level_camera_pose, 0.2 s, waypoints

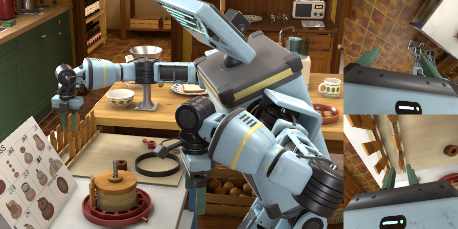R -398 786 1876, -1 100 -1, 98 1 -20, 30. L 52 634 1088, 0 100 0, -17 0 98, 110. Base. Camera 944, 0 37 93, 100 0 0
R400696719499600499598501480030 L513658522500600500483500598110 B500500500

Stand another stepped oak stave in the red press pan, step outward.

R400701719499600499598501480030
